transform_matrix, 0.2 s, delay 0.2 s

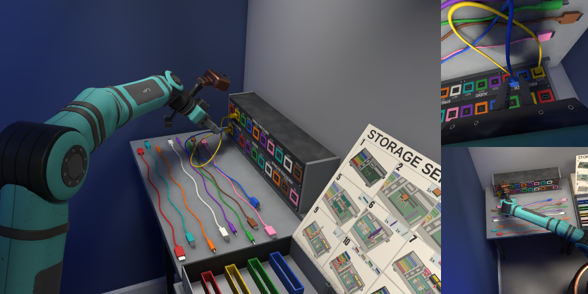R 969 -93 99, 44 -56 -70, 79 61 1, 19. Camera -97 -401 641, 85 23 -48, 27 -96 2
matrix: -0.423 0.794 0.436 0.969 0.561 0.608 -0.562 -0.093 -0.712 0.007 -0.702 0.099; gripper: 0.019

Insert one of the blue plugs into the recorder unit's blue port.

matrix: -0.426 0.793 0.436 1.008 0.561 0.609 -0.560 -0.107 -0.710 0.006 -0.704 0.060; gripper: 0.000
